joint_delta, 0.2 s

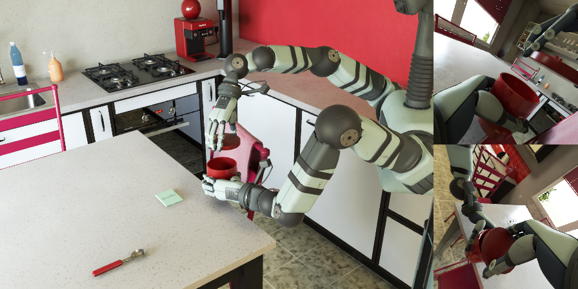R joints 128 -15 57 39 28 -58 -61, 554 161 1237, -2 3 -100, 34 94 2, 80, tips 12 -7 104, 18 85 106, 3 85 106, -10 83 102. L joints 133 26 -14 112 -68 22 15, 564 182 1139, 32 -93 -17, -95 -33 0, 77, tips 12 7 104, 17 -85 105, 3 -81 106, -11 -83 102. Torso joints 789. Camera 355 1178 1758, 19 -87 -46, -98 -19 -4

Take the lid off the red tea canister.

R536564506556510487482485t501519503i500488502m500494500r500500500 L501519486465535532543485t501461500i500518503m501512500r500509501
